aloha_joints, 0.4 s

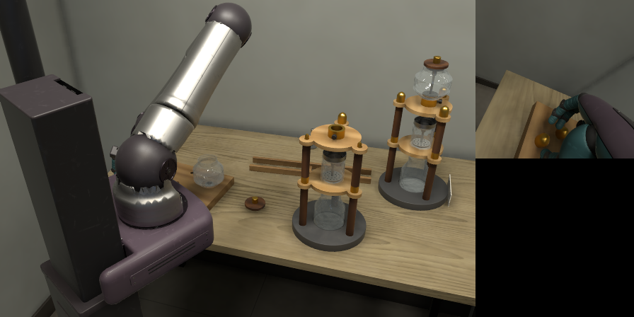R joints -15 58 47 123 31 -13 -94, 205 382 74, 0 0 -100, -17 99 0, 38, tips 15 20 124, 24 73 125, 6 73 125, -10 40 66, -21 38 59. Torso joints 672. Base. Camera -327 -701 848, 56 64 -52, 74 -68 -3
[-0.261, 1.020, 0.825, 2.142, 0.544, -0.223, -1.641, 0.39, 0.015, 0.020, 0.124, 0.024, 0.073, 0.125, 0.006, 0.073, 0.125, -0.010, 0.040, 0.066, -0.021, 0.038, 0.059, 0.672, 0.000, 0.000, 0.000]

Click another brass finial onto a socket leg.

[-0.261, 1.127, 0.811, 2.115, 0.478, -0.278, -1.650, 0.40, 0.015, 0.020, 0.124, 0.024, 0.073, 0.125, 0.006, 0.074, 0.125, -0.010, 0.040, 0.066, -0.021, 0.038, 0.059, 0.672, 0.000, 0.000, 0.000]
